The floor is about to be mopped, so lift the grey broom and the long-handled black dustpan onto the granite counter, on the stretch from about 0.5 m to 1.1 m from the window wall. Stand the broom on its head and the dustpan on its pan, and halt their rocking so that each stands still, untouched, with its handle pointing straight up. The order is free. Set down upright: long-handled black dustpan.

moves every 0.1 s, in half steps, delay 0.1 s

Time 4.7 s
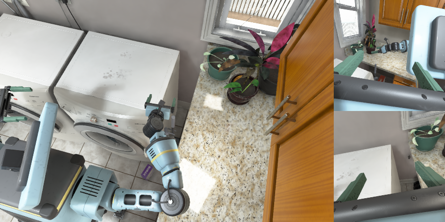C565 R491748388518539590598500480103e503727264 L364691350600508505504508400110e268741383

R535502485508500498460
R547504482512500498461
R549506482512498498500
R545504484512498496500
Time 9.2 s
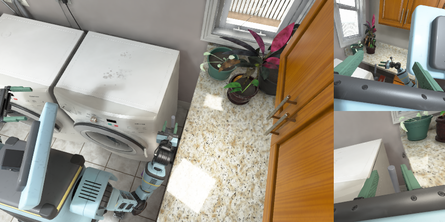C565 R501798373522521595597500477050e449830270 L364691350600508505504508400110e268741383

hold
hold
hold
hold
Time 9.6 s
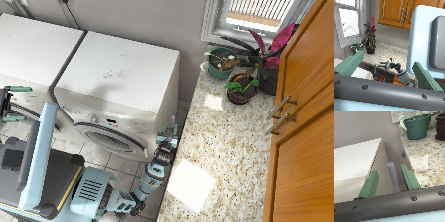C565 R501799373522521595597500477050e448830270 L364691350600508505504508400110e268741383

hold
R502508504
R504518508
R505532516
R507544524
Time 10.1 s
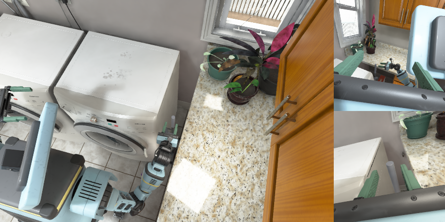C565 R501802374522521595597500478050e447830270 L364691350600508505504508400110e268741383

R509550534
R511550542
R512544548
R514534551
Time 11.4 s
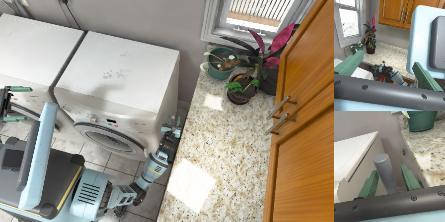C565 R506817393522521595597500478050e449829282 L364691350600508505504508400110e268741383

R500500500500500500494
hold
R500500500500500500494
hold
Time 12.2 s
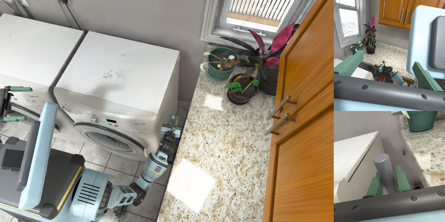C565 R506817393522521595597500478022e449829282 L364691350600508505504508400110e268741383

R500500500500500500494
hold
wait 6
R502494500
R504484498
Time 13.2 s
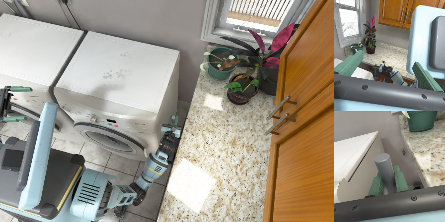C565 R506817393522521595597500478022e449829282 L364691350600508505504508400110e268741383

R510466496
R518452495
R530442493502500498500
R540440493
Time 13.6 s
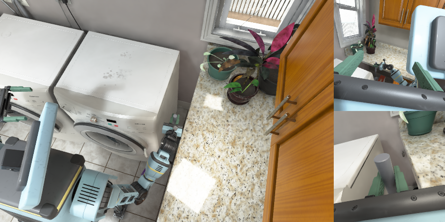C565 R510808392522521595597500478022e454827284 L364691350600508505504508400110e268741383

R540442497502500498500
R532444505e531482525
R522440513506500498500
R513432522508500496500
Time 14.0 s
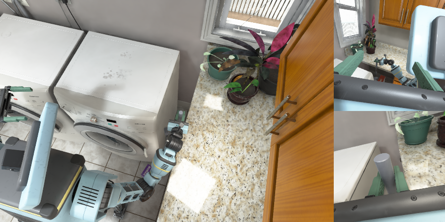C565 R517795393522520596597500478022e462823288 L364691350600508505504508400110e268741383

R505426528510500496500
R501424530514500496500
R499422530516498497500
R497420530516498497500
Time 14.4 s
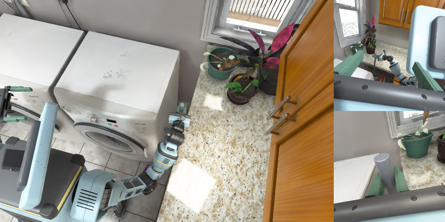C565 R518779399522511597598500478022e466818297 L364691350600508505504508400110e268741383

R497420530516498497500e508476546
R497422530516498497500e508474546
R497422530514498496500e510470544
R499420528514498496500e514466545
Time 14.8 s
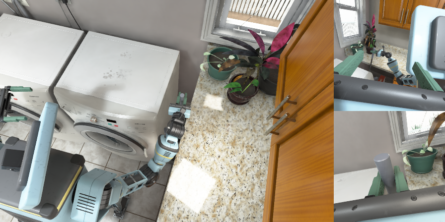C565 R517762406520500598598500480022e468813306 L364691350600508505504508400110e268741383

R503418528514498496500e514462545
R503420530512498498500
R505418528510498498500
R505418528510498498500
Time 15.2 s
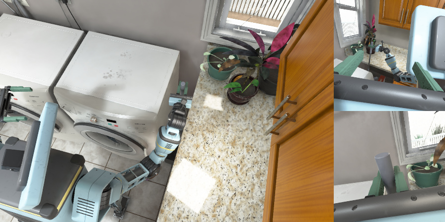C565 R518743413518491598598500482022e472803316 L364691350600508505504508400110e268741383

R505418528510498496500
R507416528510498498500
R507416528510498498500e509442542
R505418528510498498500e507440542
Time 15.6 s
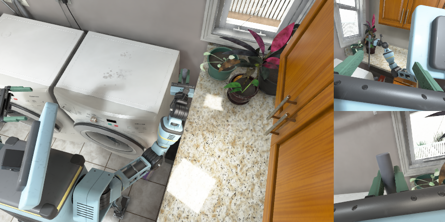C565 R519727418517485597599499483022e475791324 L364691350600508505504508400110e268741383

R505418528510498498500e507440538
R505418528510498498500e507434536
R505420526508498498500e505434532
R505426522508498498500e503436526
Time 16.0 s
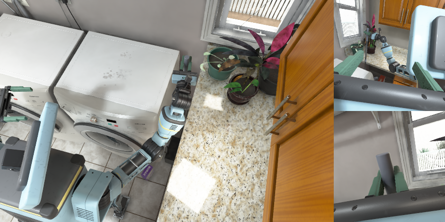C565 R521708425514478596599499485021e476778332 L364691350600508505504508400110e268741383

R505446518506498500500
R504460510
R502482506502500500500
R500492502
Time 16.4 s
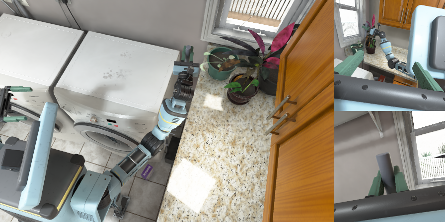C565 R521701427514476596599500486021e477769335 L364691350600508505504508400110e268741383

hold
hold
hold
hold
R498490496502498500490
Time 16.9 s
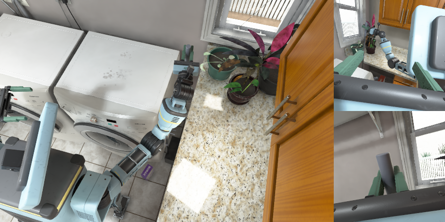C565 R521701427514476596599499486021e477769335 L364691350600508505504508400110e268741383

R496476492
R495454482502496500500
R491436476502494498500
R487418470502492498500
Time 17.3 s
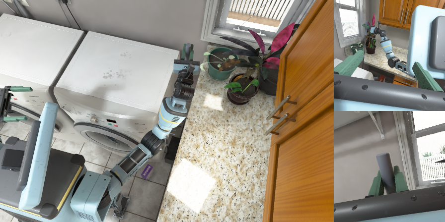C565 R521694425511476596599500488021e479764335 L364691350600508505504508400110e268741383

R485410465502492498500e508436504
R485404463502492500500e504430504
R483404463502494500500e502428500
R481404463504496500500e502428498
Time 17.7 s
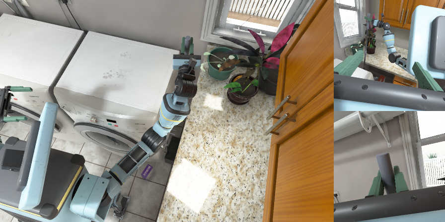C565 R518675418506476597600500494021e480749335 L364691350600508505504508400110e268741383

R481402461504496498500e500424494
R481408461e498426492
R479404457e496420488
R477406457502500500500e490422486
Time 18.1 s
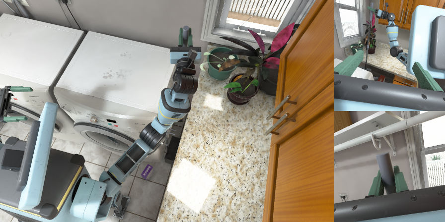C565 R514655409503476597600499497021e479732332 L364691350600508505504508400110e268741383

R478406453
R480414453
R480410447
R480414441502502498500
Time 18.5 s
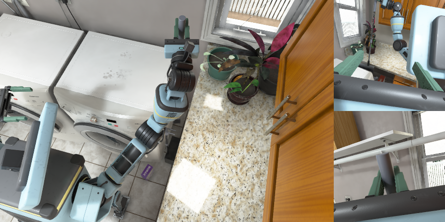C565 R509633398503477597600500497021e477715327 L364691350600508505504508400110e268741383

R482418437502504500500
R486424431500504500500
R491430426500506500500
R497440418500508498500
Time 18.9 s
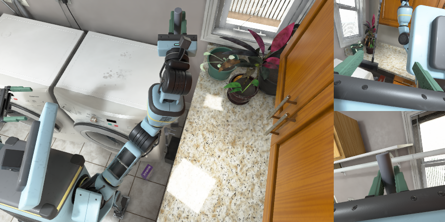C565 R506619385505478597600500495021e473699317 L364691350600508505504508400110e268741383

R503450414502508500500
R513462412502512500500
R523472415500514500500
R531480425498518500500
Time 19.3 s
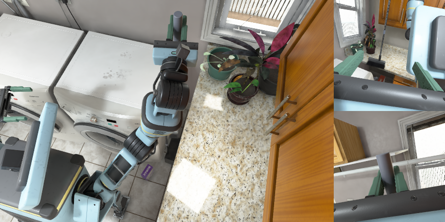C565 R507609367513479597599500486021e473692307 L364691350600508505504508400110e268741383

R536488433498520502500
R544498447498522502500
R551504458498524500500
R561512472498524500500e517504479
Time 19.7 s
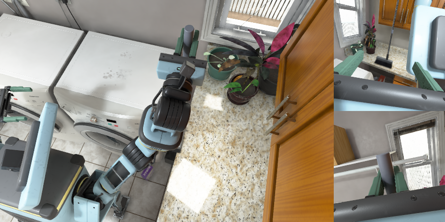C565 R515608353528483595596500472021e474690300 L364691350600508505504508400110e268741383

R565516482500522502500e519506483
R566526492500518504500e518510493
R562528500498514502500e516508497
R556530510496510502500e514508500
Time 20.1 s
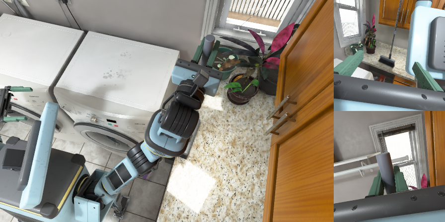C565 R529612350542484590591500458021e478693298 L364691350600508505504508400110e268741384

R544524512496506502500e508504496
R528518509
R516514507
R504504502
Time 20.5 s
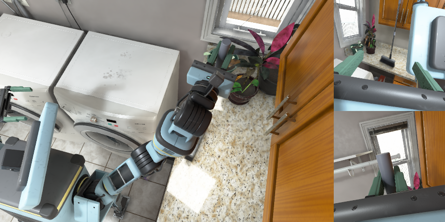C565 R538617352545487588589500454021e480694297 L364691350600508505504508400110e268741383

hold
R500500500
hold
R498498500500500500505
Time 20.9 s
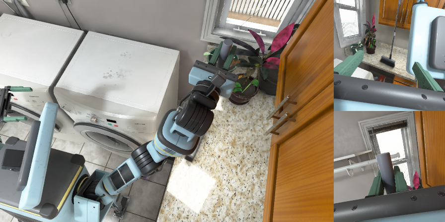C565 R539618352545487588589500454021e480694297 L364691350600508505504508400110e268741383

R498502500
R498508500502500498500
R500514500
R502518500504500498500
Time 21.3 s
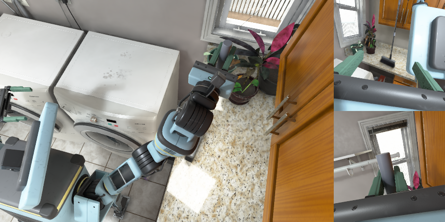C565 R538619352545486588589500454021e483698299 L364691350600508505504508400110e268741383

R500522500
R500522500
R498516500
R502518500
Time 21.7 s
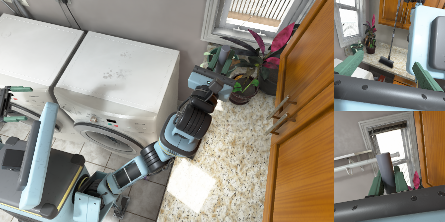C565 R538622352545483588589500454021e487704301 L364691350600508505504508400110e268741383

hold
R514520504496500502510
R512518504496500502508
hold
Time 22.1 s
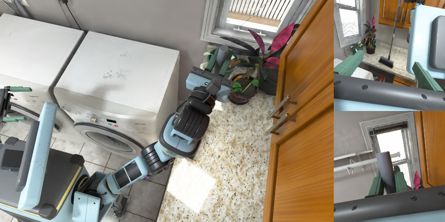C565 R538624352545485588589500454032e488706302 L364691350600508505504507400110e268741383

hold
R496496498500500500528
hold
hold
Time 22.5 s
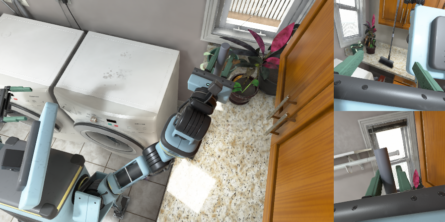C565 R538624352545485588589500454040e488705301 L363691350600508505504508400110e268741383

hold
R498500498
R494500492
R493504484
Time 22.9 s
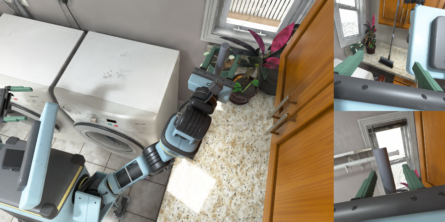C565 R538624352545485588589500454058e488706301 L364691350600508505504508400110e268741383

R487508472
R478510455
R464514439
R454520428500498500500e523528485
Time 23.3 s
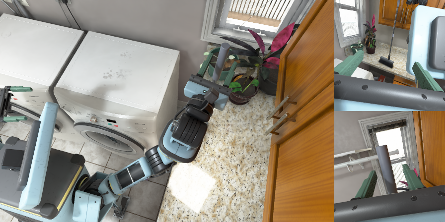C565 R534626344545485588589500454058e492710299 L364691350600508505504508400110e268741383

R448528430e522532487
R446538440498496500500e523534485
R447548458498496500500e522540491
R451554478498494500500
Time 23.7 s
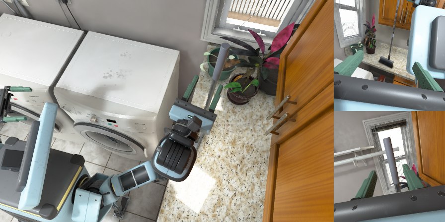C565 R523633330544484588590500455058e497718296 L364691350600508505504508400110e268741383

R452562500498492500500
R455572516498492502500
R461580535496492502500
R464582547496492502500
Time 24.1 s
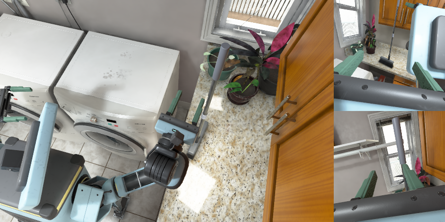C565 R513647331540485590591500459058e501732296 L364691350600508505504508400110e268741383

R470584553496492502500e510578514
R472582555496492502500e503576520
R474582559
R476580559498494500500
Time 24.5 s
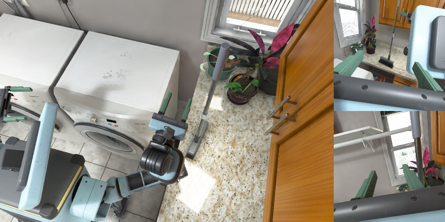C565 R507664342535487593593500464058e502749299 L364691350600508505504508400110e268741383

R476580561496492500500
R478578561496492502500e485574524
R478580561498494502500e479576525
R478582561498494502500e477578521
